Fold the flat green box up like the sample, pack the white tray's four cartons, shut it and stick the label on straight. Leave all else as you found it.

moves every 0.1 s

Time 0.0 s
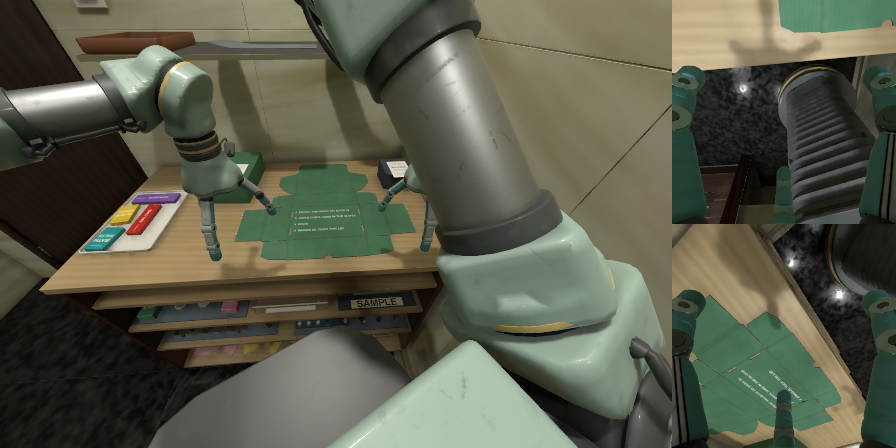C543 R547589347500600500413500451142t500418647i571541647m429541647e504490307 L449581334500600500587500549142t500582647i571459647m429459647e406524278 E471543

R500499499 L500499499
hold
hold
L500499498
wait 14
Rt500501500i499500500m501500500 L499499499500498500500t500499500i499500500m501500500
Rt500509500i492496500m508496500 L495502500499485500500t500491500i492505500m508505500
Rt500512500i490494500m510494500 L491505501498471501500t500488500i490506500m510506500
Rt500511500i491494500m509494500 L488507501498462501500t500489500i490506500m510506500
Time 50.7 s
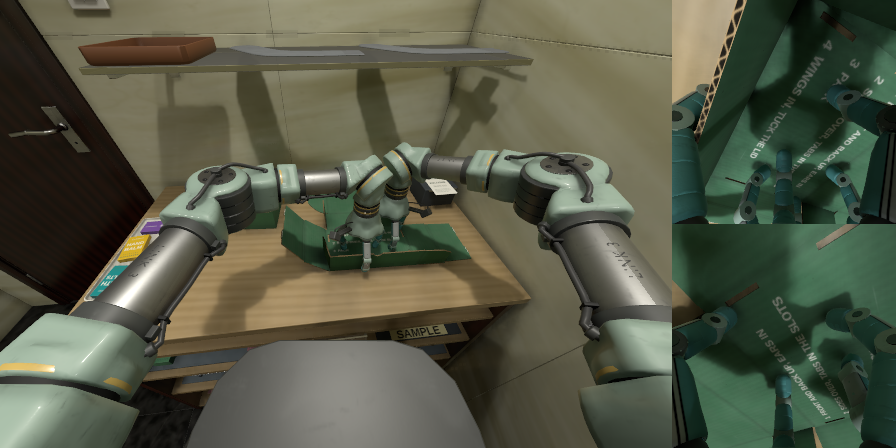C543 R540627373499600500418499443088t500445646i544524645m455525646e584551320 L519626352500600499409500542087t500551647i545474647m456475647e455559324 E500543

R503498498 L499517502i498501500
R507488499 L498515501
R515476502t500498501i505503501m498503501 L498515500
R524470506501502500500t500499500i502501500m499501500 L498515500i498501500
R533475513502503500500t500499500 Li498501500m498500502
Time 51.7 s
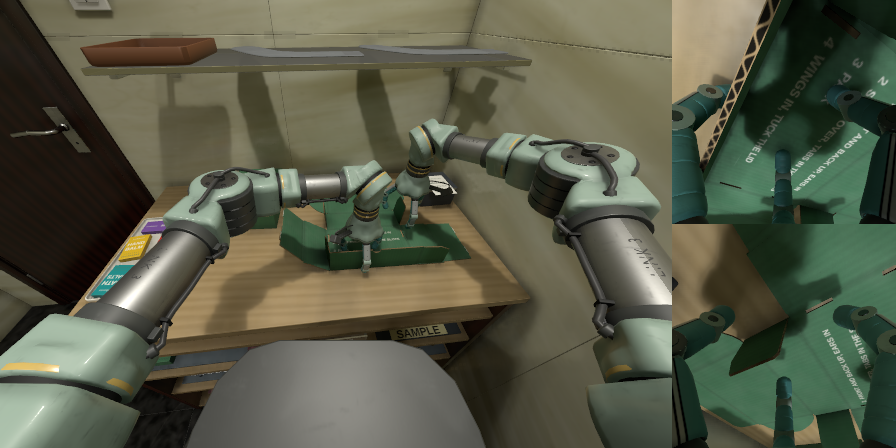C543 R554616389499599512416505446097t500443646i549528646m451528647e586547320 L519628354500600502409499542085t500551646i544475646m458474645e455560325 E500543

R498500528508500500500 Lm495500503
R499501521506500500500 Lt500500502m494500503
R500500512
Lm493500502
Lt500500501m492500502
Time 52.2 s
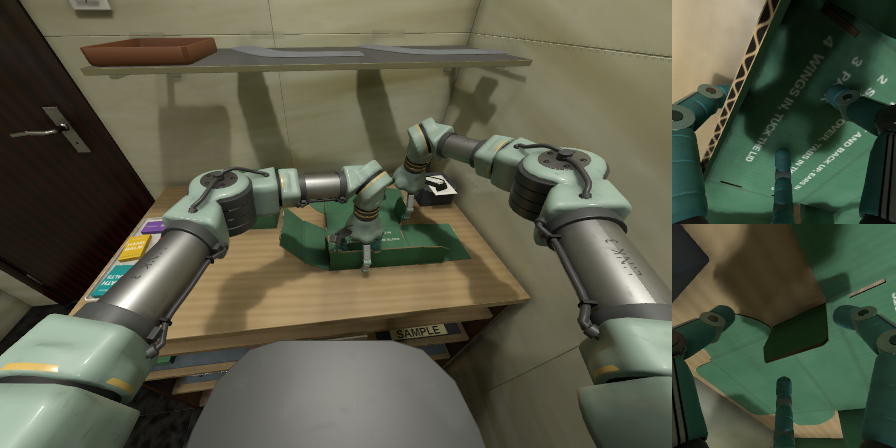C543 R554616397498598521416510447097t500443646i549528646m451528647e582549321 L519627354500600502409499542084t500551647i544475646m458475647e455560325 E500543

Li497501501
Lm491500502
hold
Lm490500502
R499501501 Lt500501500
R499502502 Lt500500499i498501500m489499502
Lm489499501
Li498501499
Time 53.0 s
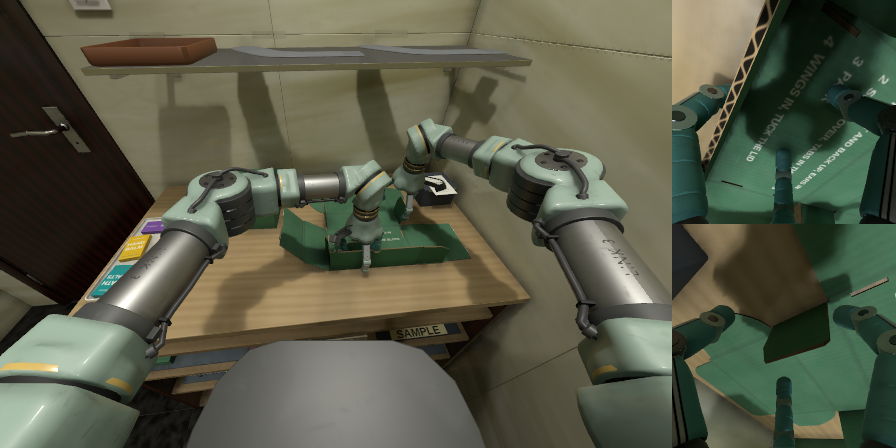C543 R554616398498598521416510447097t500443646i549528646m451528647e582550321 L520627354502600502409500542084t500551646i544475647m458475647e455560325 E500543

Lm488499501
Lt500499501
Lm487498501
Rt500519500i507504501m515491500
Rt500516503i513507499m510494503 Lm486498501
Rt500515503i517510496m516491499 Lt500499501
Rt500514502i517510495m517491497 Li498500500
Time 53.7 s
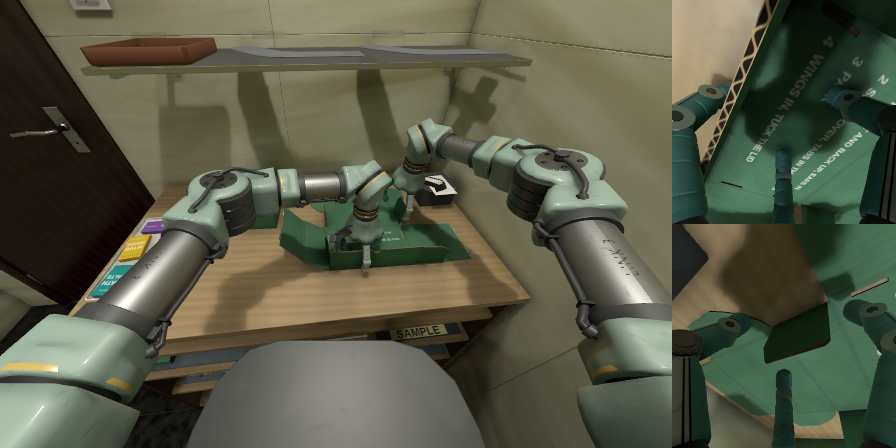C543 R554616398498598521416510447087t500459649i560534646m462522648e581550321 L519627354501600502409500542084t500551646i544475646m458475646e455560325 E500543

Rt500517500i517510494m517490497 Lm485498501
Rt500519498i517510492m516491495 Lt500499501
Rt500519497i514508493m515491494
Rt500519496i511506494m515491493 Li499501500m484498501
Rt500518495i508504496m513492493
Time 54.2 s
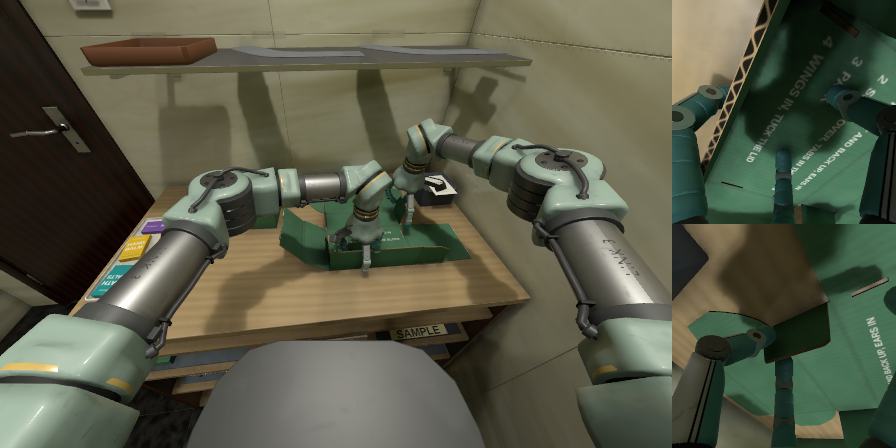C543 R554616398498598521416510447068t500485647i582547637m486508641e581550321 L519627354501600502410500543084t500551647i544474646m458475646e455560325 E500543

Rt500515495i506504497m512493494
Rt500511496i505503497m511494494 Li499501501m483497501
Rt500515492i505503497m511493493
Rt500519490i505503497 Lm482497501
Rt500521486i505503496
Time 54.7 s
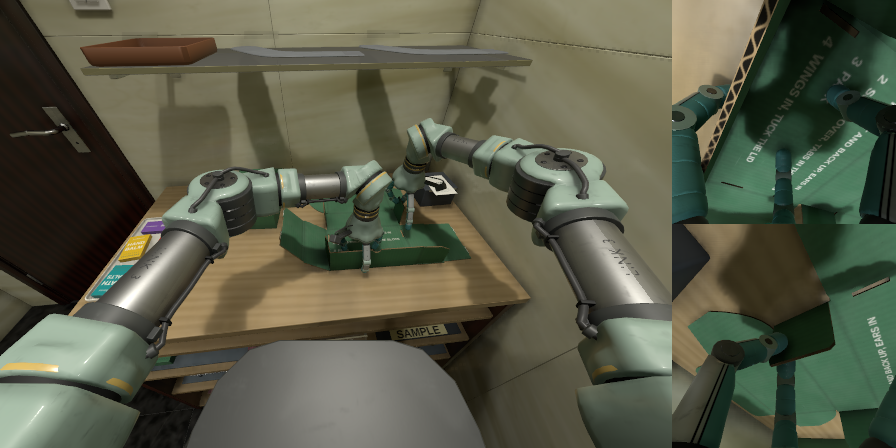C543 R554616398498598521416510447063t500495645i590552633m492507639e581550321 L519627354501600502410500543085t500551647i544474647m458475646e455560325 E500543

Rt500523482i505503496 Li499502500
Rt500524479i505503496 Lm483497501
hold
R500500498 Li499501500m489496500
R500497495498500500500 Lt500495500i494504499m506502500
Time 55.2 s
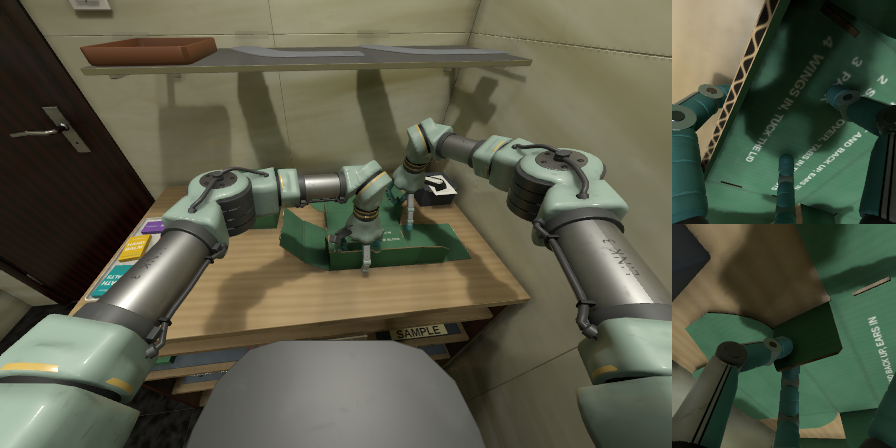C543 R554616398498598521416510447069t500501642i598556627m493512638e582549321 L519627354501600502409500542092t500551647i544474647m446473647e455560325 E500543

R501494492496500500500 Lt500493500i492505499m513504500
R501492487494500500500
R501491483492500499500 Li492505499m515506500
R501490478490500499500 Lt500494499i490505499m515507500
R500491475489500499500 Lt500493500i488506499m516508500
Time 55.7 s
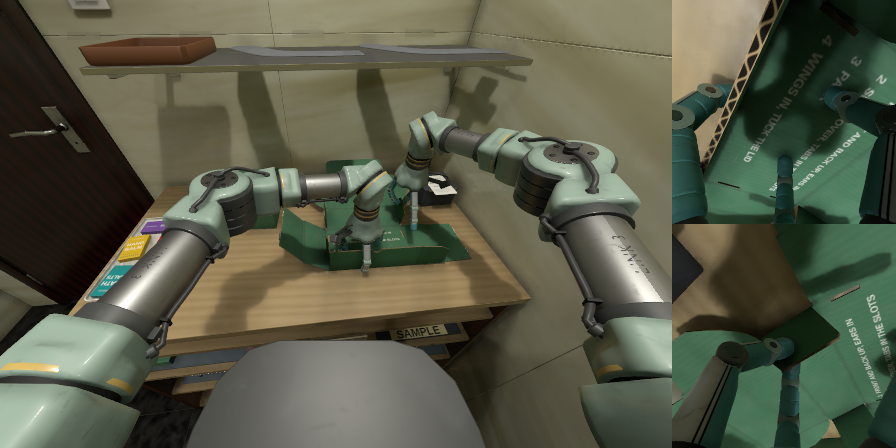C543 R554613392499599512416506446070t500502641i598556627m492513639e582546320 L519628354500600502409499542089t500548646i545475646m449472645e455560324 E500543

R501493474489500500500 Lt500492500i487507499m516508501
R501496473488500499500 Lt500494500i489506499m512506501
R502500473485500499500 Lt500497500i492504500m507503501
R501503473484500499500 Lt500498500i494503500m504502501
R501506474487500499500 Lt500499500i495502500m502501501
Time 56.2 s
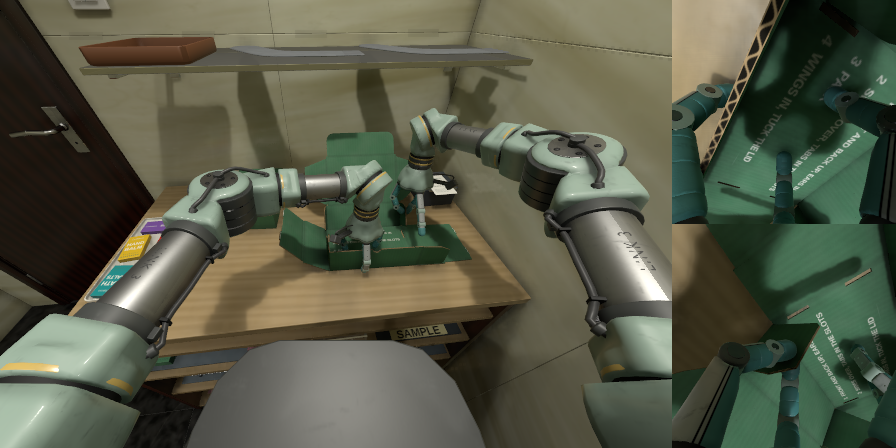C543 R555612381501600495416498446073t500504639i598556627m490513641e582544320 L519628354500600502409499542085t500548646i545475646m454474645e455560324 E500543

R501509474492500499500 Lt500500501i496502500m501500501
R502511476497500500500 Li497501500m500500501
R502512480502500500500 Lt500501501
R501512485506500501500
R500511489508500501500 Li498501501m499499502
